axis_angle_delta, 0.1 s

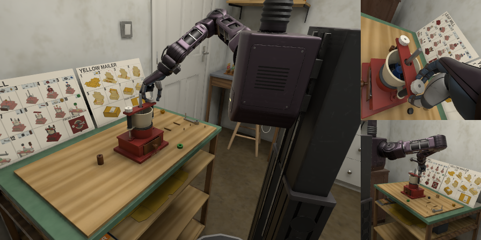R 422 -191 219, -1 -1 -100, 93 37 -1, 33, tips 13 17 105, 20 62 106, 5 62 105, -8 34 56, -18 33 50. Base. Camera 150 594 523, 17 -89 -43, -98 -21 5

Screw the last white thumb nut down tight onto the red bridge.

position: 0.1 0.1 0.1; rotation: 0.02 -0.03 1.00 20.3; gripper: 3.3; thumb: 0.0 -0.1 0.0; index: 0.0 0.0 0.0; middle: 0.0 0.0 0.0; ring: 0.0 0.0 -0.1; little: 0.0 0.0 0.0
base: 0.0 0.0 0.0
